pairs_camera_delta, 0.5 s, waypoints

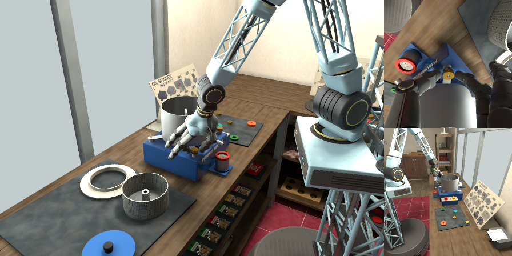R 14 79 1168, -17 75 64, -95 4 -30, 31, tips 0 -28 175, 30 101 174, 0 26 178, -30 101 173. Base. Camera 755, 1 -89 -46

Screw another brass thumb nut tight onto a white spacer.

position x=+5 y=-44 z=-25 grip=+4 thumb thumb_x=+0 thumb_y=-2 thumb_z=+0 index index_x=+0 index_y=+24 index_z=-17 middle middle_x=+0 middle_y=+2 middle_z=-1 ring ring_x=+0 ring_y=+23 ring_z=-15
